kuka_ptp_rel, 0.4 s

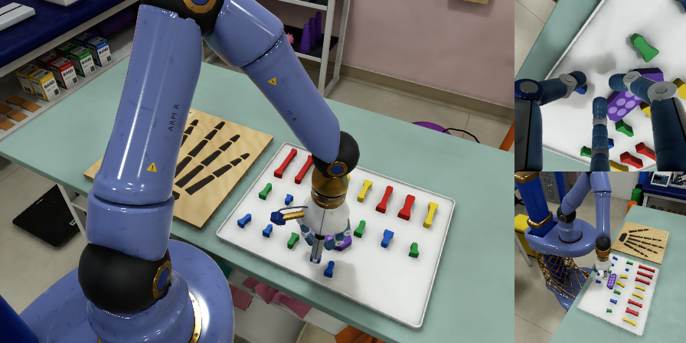R joints -10 31 -44 129 41 33 -76, 368 -163 48, 0 0 -100, 98 20 0, 27, tips 0 -26 145, 17 10 145, -17 9 145. Torso joints 500. Base. Camera -113 -287 741, 62 34 -71, 48 -88 -1

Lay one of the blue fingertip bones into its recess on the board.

PTP_REL {A1 -3.19, A2 0.53, A3 -5.03, A4 -0.05, A5 1.86, A6 2.48, A7 14.84}
GRIP(31.8)
SET_thumb({thumb_x 0.0, thumb_y 1.4, thumb_z 0.3})
SET_index({index_x 0.0, index_y 0.6, index_z -0.3})
SET_middle({middle_x 0.1, middle_y -0.1, middle_z -0.3})
